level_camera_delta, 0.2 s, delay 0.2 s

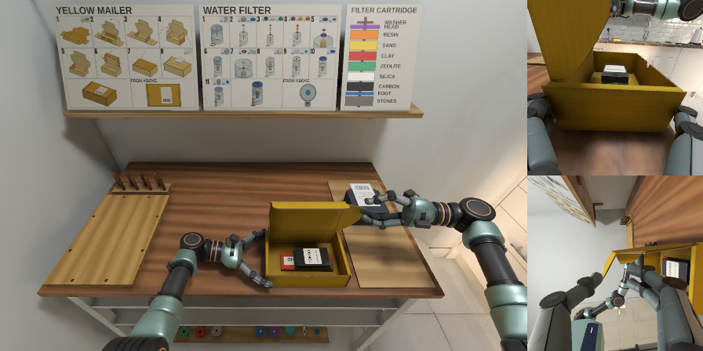R 278 476 407, -98 9 18, 9 100 -3, 33, tips 0 -26 145, 12 24 147, -12 24 146. L 18 661 372, 98 19 -2, -2 0 -100, 126, tips 0 82 140, 12 -83 139, -12 -83 140. Base. Head 0 41. Camera 1563, 0 66 75, 100 0 0

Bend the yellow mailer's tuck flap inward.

R533498500495501501499t500501501i500500501m500500500 L500500500500500500500t500476507i500520508m500521508 B500500500
